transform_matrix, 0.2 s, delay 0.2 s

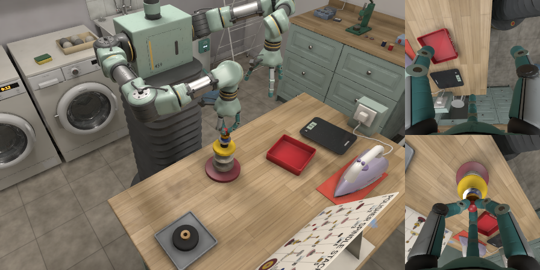R 494 4 226, -1 0 -100, -30 96 0, 11, tips 0 -13 146, 11 7 146, -11 8 146. L 434 266 299, 0 0 -100, -89 -45 0, 142, tips 0 82 147, 71 -41 147, -71 -41 147. Base. Camera 1085 -547 941, -59 44 -68, 60 80 0
right matrix: -0.955 -0.296 -0.005 0.494 -0.296 0.955 -0.003 0.004 0.006 -0.002 -1.000 0.226; gripper: 0.011; thumb: 0.000 -0.013 0.146; index: 0.011 0.007 0.146; middle: -0.011 0.008 0.146
left matrix: 0.448 -0.894 0.004 0.434 -0.894 -0.448 -0.004 0.266 0.005 -0.002 -1.000 0.299; gripper: 0.142; thumb: 0.000 0.082 0.147; index: 0.071 -0.041 0.147; middle: -0.071 -0.041 0.147
base: 0.000 0.000 0.000

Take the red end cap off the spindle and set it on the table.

right matrix: -0.955 -0.296 -0.004 0.494 -0.296 0.955 -0.004 0.004 0.005 -0.003 -1.000 0.236; gripper: 0.020; thumb: 0.000 0.009 0.132; index: -0.017 -0.011 0.124; middle: 0.017 -0.011 0.123
left matrix: 0.448 -0.894 0.004 0.434 -0.894 -0.448 -0.002 0.266 0.004 -0.002 -1.000 0.299
